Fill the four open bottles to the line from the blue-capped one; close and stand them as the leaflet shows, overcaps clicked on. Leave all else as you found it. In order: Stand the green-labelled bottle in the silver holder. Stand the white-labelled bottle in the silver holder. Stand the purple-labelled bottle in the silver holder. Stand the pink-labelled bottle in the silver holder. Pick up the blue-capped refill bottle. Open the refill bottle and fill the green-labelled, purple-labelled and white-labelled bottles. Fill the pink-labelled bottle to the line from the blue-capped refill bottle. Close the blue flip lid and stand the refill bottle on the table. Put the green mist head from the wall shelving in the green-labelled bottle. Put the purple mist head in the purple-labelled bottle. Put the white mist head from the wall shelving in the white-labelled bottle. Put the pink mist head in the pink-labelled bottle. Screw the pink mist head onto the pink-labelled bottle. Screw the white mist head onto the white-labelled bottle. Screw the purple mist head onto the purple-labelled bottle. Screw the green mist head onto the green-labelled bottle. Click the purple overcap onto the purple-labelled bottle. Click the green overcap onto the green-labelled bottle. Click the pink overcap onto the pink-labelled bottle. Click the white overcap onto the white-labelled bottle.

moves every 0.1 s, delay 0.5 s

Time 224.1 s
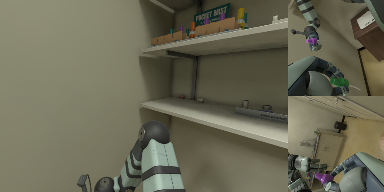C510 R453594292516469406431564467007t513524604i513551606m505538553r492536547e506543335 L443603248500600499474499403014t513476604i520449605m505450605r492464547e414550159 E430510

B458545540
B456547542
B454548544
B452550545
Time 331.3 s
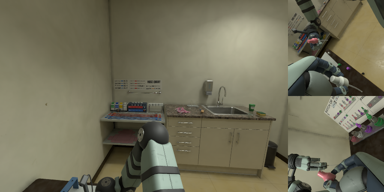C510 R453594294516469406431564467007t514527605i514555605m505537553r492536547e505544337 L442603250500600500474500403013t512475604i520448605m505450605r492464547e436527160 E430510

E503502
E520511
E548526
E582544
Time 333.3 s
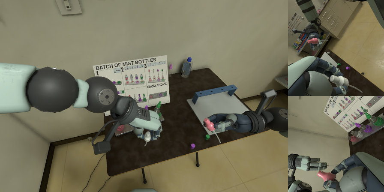C548 R545579296418469453445564553007t514527605i514555605m505537553r492536547e603529262 L500588291500600500400500491014t513475604i519447606m505450605r492464547e414513265 E500548

L484517545500489500500
L480522554500487500500
R499499499 L478524558501486500500
L478523559501486500500
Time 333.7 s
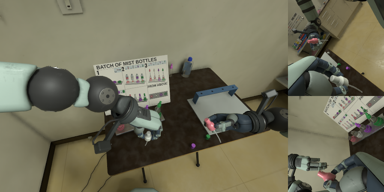C548 R545579296418469453445564554007t514527605i514555605m505537553r492536547e604529262 L500588291500600500400500491014t513475604i519447606m505450605r492464547e414513265 E500548

L479523558501486500500
L480522556501487500500
L482519548501489500500
L486514535501491500500
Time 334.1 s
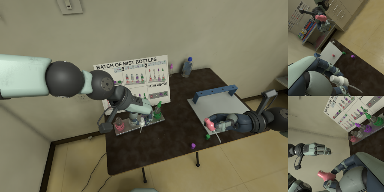C548 R545579296418469453445564554007t514527605i514555605m505537553r492536547e604529262 L494595309500600499403500477014t513475604i520447606m505450605r492464547e414517272 E500548

L492507518
hold
hold
hold
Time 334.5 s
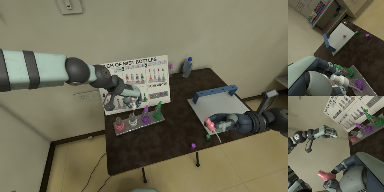C548 R545579296418469453445564554007t514527605i514555605m505537553r492536547e604529261 L484606337500600499410500456013t512474604i520447606m505451605r492464547e417526285 E500548

hold
hold
L499499500
hold
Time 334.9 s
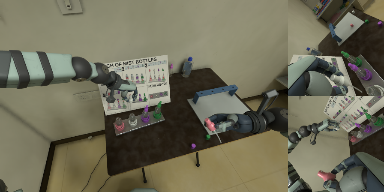C548 R545579296418469453445564554007t514527605i514555605m505537553r492536547e604529261 L482609344500600500413500450013t512474604i520447606m505451605r492464547e417528287 E500548

hold
Rt501515495
hold
Lt502483494i498514495m500503499
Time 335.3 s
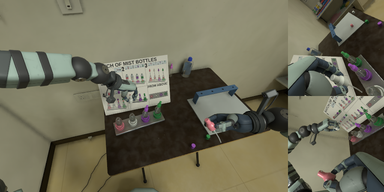C548 R545579296418469453445564554007t514527605i514555605m505537553r492536547e604529261 L482609344500600500413500450013t512474604i520447606m505451605r492464547e417527287 E500548

L500505498500500498500
L501514495499500496500e493513507
L501520495498500496500e493516509
L500519497e497513509
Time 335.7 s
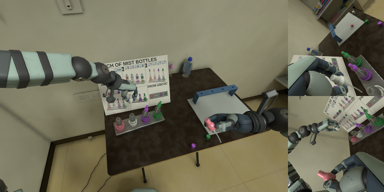C548 R545579296418469453445564554007t514527605i514555605m505537553r492536547e604529261 L482609345500600500413500450013t512474604i520447606m505451605r492464547e417528287 E500548

L499515499
L498512498
L497514498
L497519499
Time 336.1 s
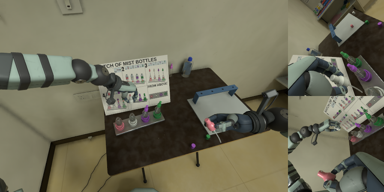C548 R545579296418469453445564554007t514527605i514555605m505537553r492536547e603529261 L482612344503600500413502450013t511474604i520447606m505450605r492464547e416530288 E500548

L497523500
L497524500
L498521499t504484495
L499516498
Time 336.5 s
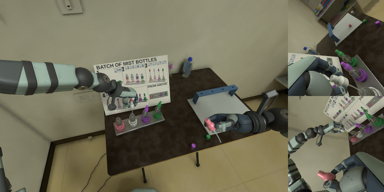C548 R545579296418469453445564554007t514527605i514555605m505537553r492536547e604529261 L482619343504600498413503450013t511474604i520447606m505450605r492464547e415534291 E500548

L499512498
L499511499
L499509499
hold
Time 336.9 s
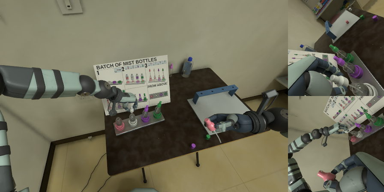C548 R545579296418469453445564554007t514527605i514555605m505537553r492536547e604529261 L481628343504600498413503450013t511474604i520447606m505450605r492464547e415539294 E500548

hold
L499502499500501500500
L499501499500507500500
L498501499500515501500
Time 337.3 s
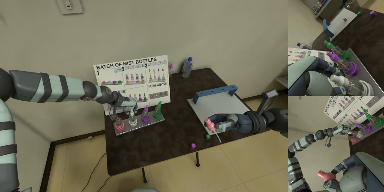C548 R545579296418469453445564554007t514527605i514555605m505537553r492536547e604529261 L481635343504600498413503450013t512474604i520447606m505450605r492464547e416543296 E500548

L498501500500526501500
L499501500500534500500
L499501499499537500500
L499501498499538501500
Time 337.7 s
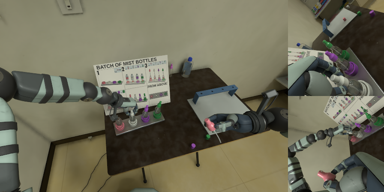C548 R545579296418469453445564554007t514527605i514555605m505537553r492536547e604529262 L481635343505600499413504451013t512474604i520447606m505451605r492464547e416543297 E500548

L500499499500538500500
L500499499500535500500
L499499499500521500500
L499499499500508500500
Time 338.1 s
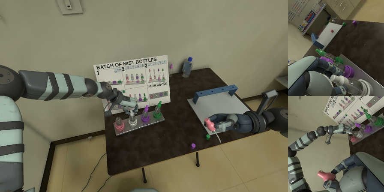C548 R545579296418469453445564554007t514527605i514555605m505537553r492536547e604529261 L481635344504600498401503484013t512475604i520447606m505451605r492464547e419545299 E500548

hold
hold
Lt503487496i499511496m500502500
Lt501496499i500504499m500501500
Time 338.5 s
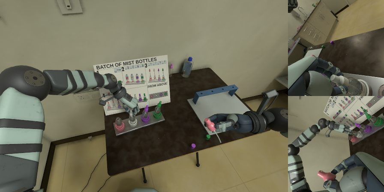C548 R545579296418469453445564554007t514527605i514555605m505537553r492536547e603529261 L481636343502600496409503542013t512474604i520447606m505451605r492464547e431551304 E500548

L499499499t500501500i499500500m500500499
Li499499500m500499499
Li499499500
Lt500501500i500499500m500498501
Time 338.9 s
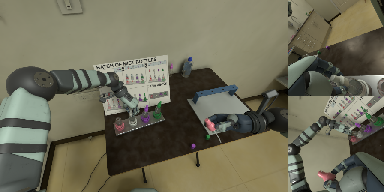C548 R545579296418469453445564554007t514527605i514555605m505537553r492536547e604529261 L481636343501600496410503544013t512475604i520447606m505451605r492464547e432551304 E500548

Lt500503500i500497500m500496501
Lt500507500i500493499m500490500r500501502
Lt501509500i500491499m500488500r500501504
Lt501510500i500490499m500488500r500501504
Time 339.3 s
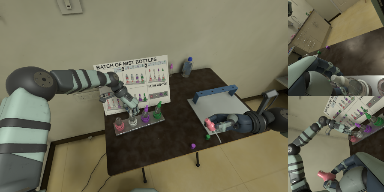C548 R545579296418469453445564554007t514527605i514555605m505537553r492536547e603529261 L481636343501600496410503544016t512477604i520446606m505450604r492464547e431551304 E500548

Lt500511500i500490500m500489500r500501505
Lt500511500i500490500m500489500r500501504
Lt500512500i500489500m500489500r500501504
Li500492500m501491500
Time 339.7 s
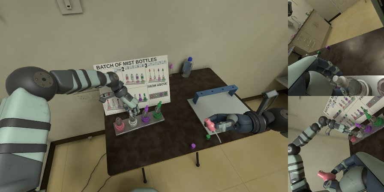C548 R545579296418469453445564554007t514527605i514555605m505537553r492536547e603529261 L481636343501600496410503544023t512479604i520442606m505445605r492464547e431551304 E500548

Li500495500
Lm500498500
hold
hold
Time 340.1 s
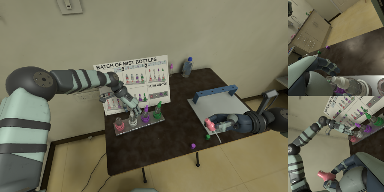C548 R545579296418469453445564554007t514527605i514555605m505537553r492536547e603529261 L481636343501600496410503544050t512492604i520430605m505430605r492466553e431551304 E500548

L499498499
hold
hold
hold
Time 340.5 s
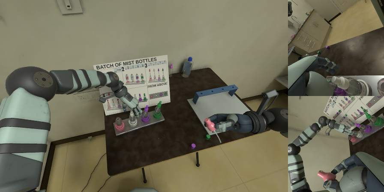C548 R545579296418469453445564554007t514527605i514555605m505537553r492536547e603529261 L481636343501600496410503544066t512500604i520422605m506422605r492466555e431551304 E500548

Rt500514495 L499496499
L500482498
L503467496499498500500
L513457488495490497500
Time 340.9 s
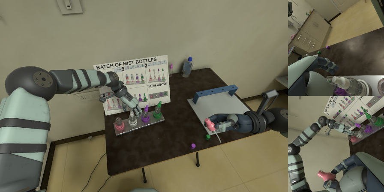C548 R545579296418469453445564554007t514527605i514555605m505537553r492536547e603529261 L481635343501600496410503544067t512501604i520422605m505421605r492466555e431550304 E500548

L523454479491481494500
L529455473488476493500
L533456470486474492500
L534458469486474492500
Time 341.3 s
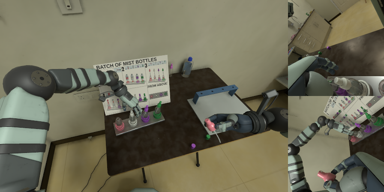C548 R545579295418469453445564554007t513527605i514555605m505537553r492536547e604529261 L481630343501600495410503544067t512501604i520422605m505421605r492466555e430546302 E500548

L534458469487473492500e477493485
L534457468487473492500
L534457468486474492500
L534458468486474492500
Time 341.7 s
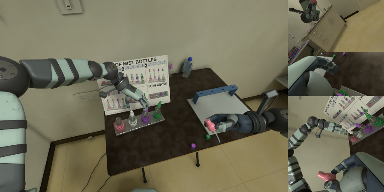C548 R545579296418469453445564554007t512527605i514555605m505537553r492536547e603529261 L490613335510598485403513520067t512501604i520422605m505421605r492466555e423539297 E500548

Rt503515495 L534458468486473492500
L535457467487473491500
L534458467487474491500
L528465472489478493500
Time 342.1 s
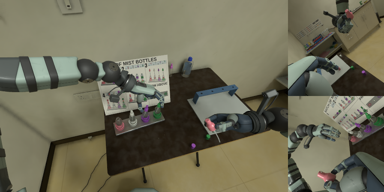C548 R545579296418469453445564554007t512527605i514555605m505537553r492536547e604529261 L506595322529592474405524478067t512501604i520422605m505421605r492466555e414535290 E500548

L522472478491483494500
L512484487494490496500
hold
hold
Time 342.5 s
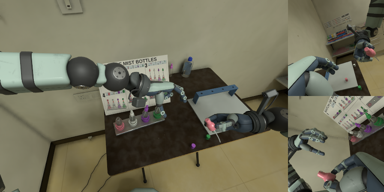C548 R545579296418469453445564554007t513527605i514555605m505537553r492536547e604529261 L522576308550582472425525438067t512501604i520422605m505421605r492466555e414526283 E500548

hold
hold
L500499498
L500499498
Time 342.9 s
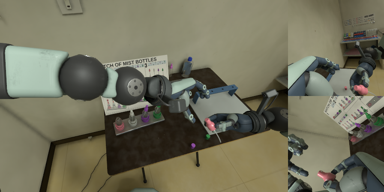C548 R545579296418469453445564554007t514527605i514555605m505537553r492536547e603529262 L532564300563574476445521419067t513501604i520422605m505421605r492466555e421516277 E500548

L500499498
hold
hold
hold
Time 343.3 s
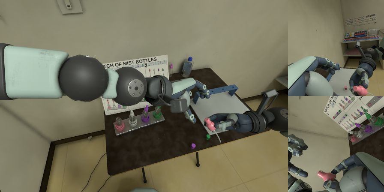C548 R545579296418469453445564554007t514527605i514555605m505537553r492536547e604529261 L532564300564573476446520419067t513501604i520422605m505421605r492466555e421516276 E500548

hold
hold
hold
hold
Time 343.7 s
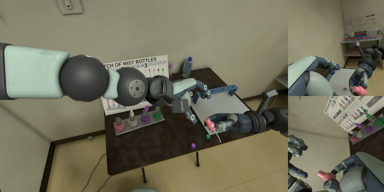C548 R545579296418469453445564554007t514527605i514555605m505537553r492536547e603529261 L533564300563574476446520419067t513501604i520422605m505421605r492466555e421516276 E500548

hold
hold
hold
hold
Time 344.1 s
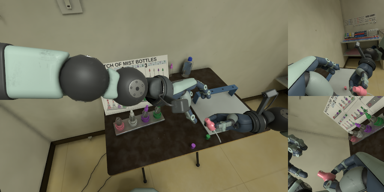C548 R545579296418469453445564554007t514527605i514555605m505537553r492536547e603529261 L533564300563574476446521419067t513501604i520422605m505421605r492466555e421516276 E500548

hold
hold
hold
hold
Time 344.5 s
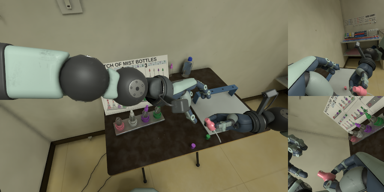C548 R545579296418469453445564554007t514527605i514555605m505537553r492536547e603529261 L533564300563574476446520419067t513501604i520422605m505421605r492466555e421516276 E500548

hold
hold
hold
hold
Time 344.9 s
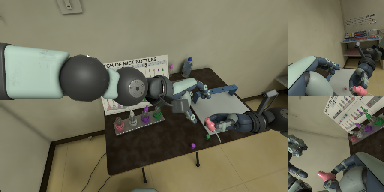C548 R545579296418469453445564554007t514527605i514555605m505537553r492536547e603529261 L533564300563574476446520419067t513501604i520422605m505421605r492466555e421516276 E500548

L503505496499501501500t500496500i500504500m500503500
L507511494t500494500i500505500m500505500
L509513493498501501500i500505500m500505500
L509512493498501501500t500494500i500505500m500505500
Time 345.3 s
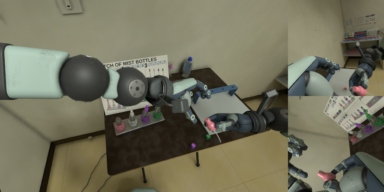C548 R545579296418469453445564554007t514527605i514555605m505537553r492536547e603529261 L533564300563574476446520419067t513501604i520422605m505421605r492466555e421516276 E500548

L508511494498502501500t500495500i500505500m500505500
L507511494498502501500t500495500i500505500m500505500
Rt501515495 L506510494499501501500t500495500i500505500m500505500
L506508495t500495500i500505500m500505500
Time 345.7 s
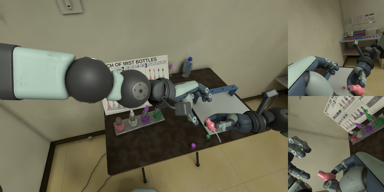C548 R545579296418469453445564554007t514527605i514555605m505537553r492536547e604529261 L534567298563574475445519419061t513498604i520425605m505424605r492466555e424516278 E500548

L506508495t500496500i500505500m500505500
L505507496t500496500i500505500m500505500
L503505497t500496500i500505500m500505500
L502503497t500496500i500505500m500505500
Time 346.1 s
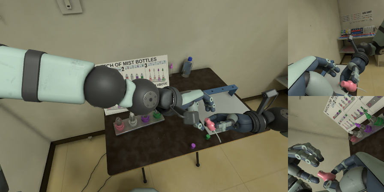C548 R545579296418469453445564554007t514527605i514555605m505537553r492536547e603529261 L539573296560574470442515420047t513491604i520431605m505431605r492466555e430517281 E500548

Lt500496500i500505500m500505500
Lt500496500i500505500m500505500
Lt500496500i500505500m500505500
Lt500496500i500505500m500505500
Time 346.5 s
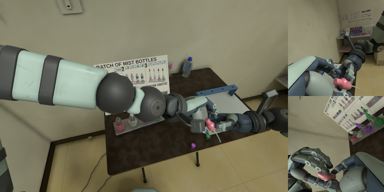C548 R545579296418469453445564554007t514527605i514555605m505537553r492536547e603529261 L541576294560574471442515420037t513486604i520437605m505436605r492466555e433517282 E500548

Lt500496500i500505500m500505500
L499500499t500496500i500503500m500505500
Lt500495500i500499500m501500500
Lt500497499i500503499m500502499
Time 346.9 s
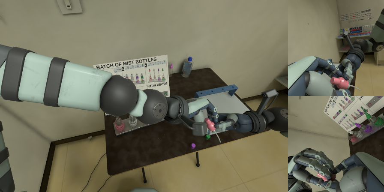C548 R545579296418469453445564554007t514527605i514555605m505537553r492536547e603529261 L542577294560574471442515420027t513482604i520443605m505442605r492466555e434517282 E500548

Lt500491497i499507498m500506497r500500499
Lt501485495i499511497m499510496r500500497
Lt501483495m500510496
Lt501483495i498510497m500510496
